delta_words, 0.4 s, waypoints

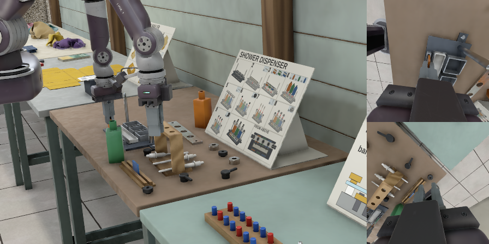R -101 444 1475, 0 100 -1, -25 -1 -97, 20. L -295 559 2016, 0 100 0, 92 0 39, 4. Base. Camera 615, -2 28 96, 100 7 0

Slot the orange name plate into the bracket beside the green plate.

R right 0 L down 4 close 4
